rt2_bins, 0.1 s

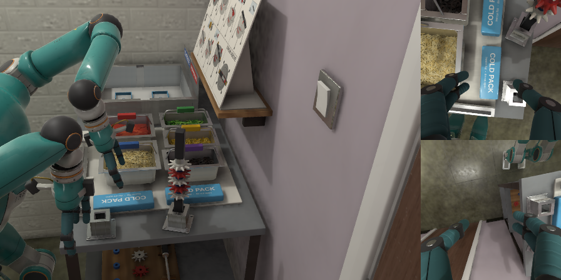R 363 -328 989, 0 0 -100, 0 100 0, 77, tips 0 -47 146, 12 46 147, -12 46 147. L 416 -72 964, 27 6 -96, 18 -98 -1, 77, tips 0 48 146, 12 -47 147, -12 -47 147. Base. Camera 571 -1018 1631, 7 86 -51, 100 -5 5

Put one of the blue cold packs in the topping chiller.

0 128 128 128 128 128 128 100 128 128 128 128 128 128 128 128 128 129 128 125 128 128 128 97 128 128 128 128 128 128 128 128 128 128 128 128
